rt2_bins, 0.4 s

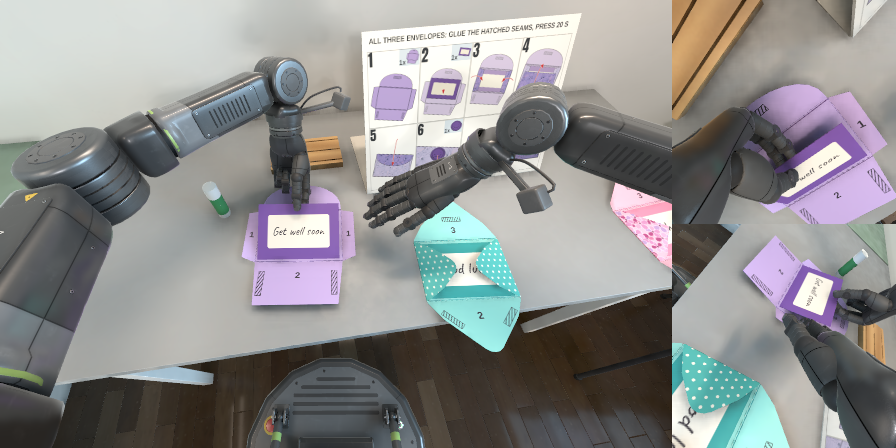R 420 -167 68, 0 -17 -98, 2 98 -17, 30, tips 56 103 75, 27 144 97, 4 153 102, -18 145 97, -40 123 85. L 474 74 46, -88 0 -48, -48 2 88, 6, tips 15 -35 124, 24 -56 125, 6 -56 124, -10 -43 56, -22 -42 51. Base. Head 0 49. Camera 149 -1 494, 53 0 -85, 0 -100 0

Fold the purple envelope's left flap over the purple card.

0 128 132 128 123 128 128 175 128 128 128 128 128 128 128 128 128 128 128 128 128 128 128 132 128 131 128 121 128 215 128 128 128 128 128 128 128 127 129 128 128 131 128 130 132 128 128 128 128 128
